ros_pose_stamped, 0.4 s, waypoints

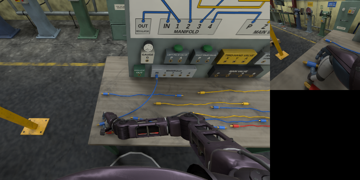R 330 181 809, -12 56 -82, 97 24 2, 18, tips 14 18 90, 14 61 91, 5 37 62, -8 34 56, -18 33 50. Base. Head 2 56. Camera 121 1 1446, 56 2 -83, 3 -100 0
pose: {position: {x: 0.3298, y: 0.1808, z: 0.8090}, orientation: {x: -0.586, y: -0.753, z: -0.193, w: 0.229}}
gripper: {position: 0.0179}
thumb: {thumb_x: 0.0140, thumb_y: 0.0182, thumb_z: 0.0904}
index: {index_x: 0.0141, index_y: 0.0607, index_z: 0.0912}
middle: {middle_x: 0.0052, middle_y: 0.0367, middle_z: 0.0624}
ring: {ring_x: -0.0084, ring_y: 0.0340, ring_z: 0.0558}
little: {little_x: -0.0181, little_y: 0.0333, little_z: 0.0495}
base: {forward: 0.0000, left: 0.0000, turn_left: 0.000}
head: {pan: 0.027, tilt: 0.978}

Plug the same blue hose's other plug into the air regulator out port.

pose: {position: {x: 0.3290, y: 0.1831, z: 0.8000}, orientation: {x: -0.586, y: -0.753, z: -0.193, w: 0.229}}
thumb: {thumb_x: 0.0141, thumb_y: 0.0182, thumb_z: 0.0904}
index: {index_x: 0.0140, index_y: 0.0611, index_z: 0.0912}
middle: {middle_x: 0.0052, middle_y: 0.0366, middle_z: 0.0619}
ring: {ring_x: -0.0084, ring_y: 0.0342, ring_z: 0.0561}
little: {little_x: -0.0181, little_y: 0.0323, little_z: 0.0505}
